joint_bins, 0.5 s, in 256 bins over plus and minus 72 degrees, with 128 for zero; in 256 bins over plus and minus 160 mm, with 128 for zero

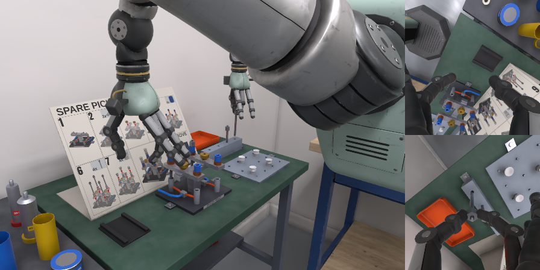R joints 118 38 -129 80 -72 25 -22, 610 -338 164, 1 0 -100, -87 49 0, 10, tips 0 -16 144, 23 87 141, 0 13 146, -23 88 140. L joints 140 51 -129 128 -74 24 6, 423 271 223, 1 1 -100, 90 44 1, 50, tips 0 35 145, 23 -99 133, 0 -33 147, -23 -96 135. Torso joints 760. Base. Camera -47 613 463, 62 -71 -33, -75 -66 2

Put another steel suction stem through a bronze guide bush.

144 124 130 143 122 136 143 0 128 128 128 128 122 131 128 128 128 128 127 129 128 128 128 128 128 128 128 102 128 128 128 128 128 128 128 128 128 128 128 128 127 128 128 128
